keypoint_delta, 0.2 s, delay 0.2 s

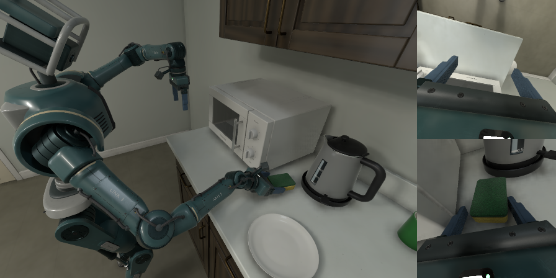R 266 563 534, 83 42 36, 40 0 -92, 82. L -125 321 779, 0 100 0, -45 0 89, 110. Camera 1494, 0 55 83, 100 0 0

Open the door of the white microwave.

R503500502503500496500499495 L500500500
